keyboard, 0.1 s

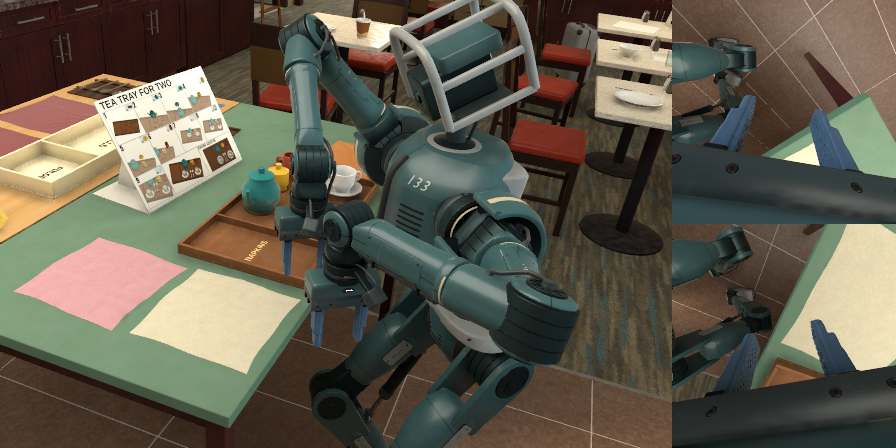R -7 658 993, -1 100 0, -95 -1 -30, 55. L 56 658 797, 0 100 0, -95 0 -30, 58. Base. Camera 810, 4 49 87, 100 -8 0

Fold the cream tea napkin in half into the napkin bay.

B 9 8 -3.0
